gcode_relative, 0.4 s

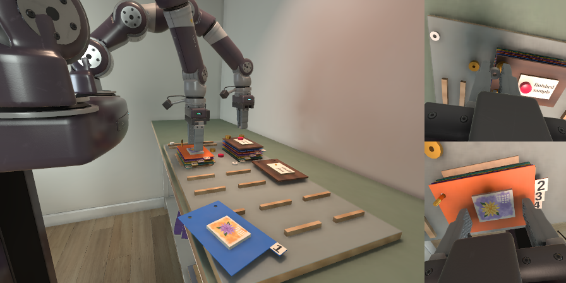R 352 113 77, 0 0 -100, 0 -100 0, 75. L 578 202 115, 7 1 -100, 0 -100 -1, 17. Base. Camera 185 -514 261, 33 91 -26, 94 -34 3

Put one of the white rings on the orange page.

T1 G91 G1 X-7.1 Y-61.7 Z20.7 A0.2 B0.0 C3.0 S74.8
T2 G91 G1 X-95.9 Y-5.2 Z3.0 A0.0 B1.2 C0.0 S14.7
